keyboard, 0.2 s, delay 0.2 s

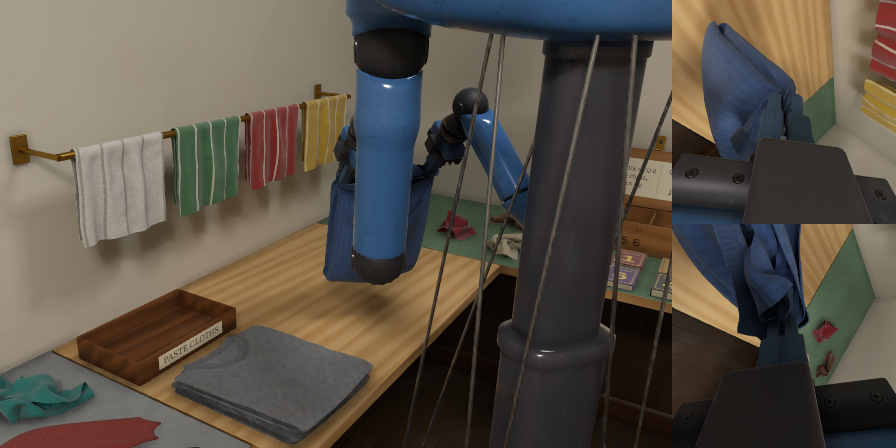R 235 374 1486, -24 77 60, -29 -64 71, 4. L 26 374 1400, -25 76 59, -30 -64 70, 8. Base. Camera 769, 1 33 94, 100 -2 0

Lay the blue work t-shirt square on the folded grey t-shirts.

R> x4 L> x1
